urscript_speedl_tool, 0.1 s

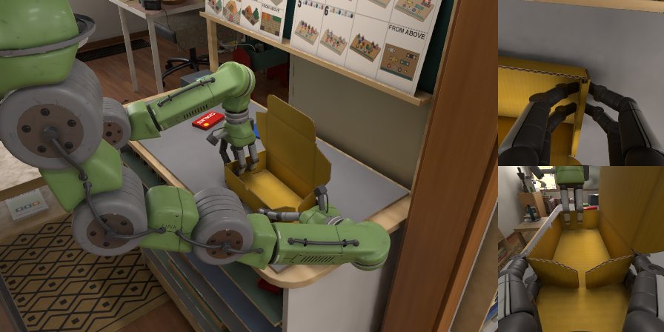R 84 676 819, -51 28 82, 85 0 53, 126, tips 18 -77 144, 18 77 144, -18 74 145, -18 -72 147. L -41 672 974, 0 100 0, -63 0 78, 5, tips 19 12 146, 18 -8 145, -18 -12 145, -18 8 145. Base. Camera 718, -1 56 83, 100 2 0

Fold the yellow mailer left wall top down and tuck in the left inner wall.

speedl(in_tool([0.000, 0.000, 0.000, 0.00, 0.00, 0.00]), a=5) # right
rq_move(0) # right
set_thumb([0.000, 0.029, 0.016]) # right
set_index([0.000, 0.014, -0.003]) # right
set_middle([0.000, 0.000, 0.000]) # right
set_ring([0.000, -0.043, -0.022]) # right
speedl(in_tool([-0.003, -0.001, 0.011, 0.00, 0.00, 0.00]), a=5) # left
rq_move(254) # left
set_thumb([0.000, 0.000, 0.000]) # left
set_index([0.000, 0.000, 0.000]) # left
set_middle([0.000, 0.000, 0.000]) # left
set_ring([0.000, 0.000, 0.000]) # left
set_base([0.000, 0.000, 0.00])
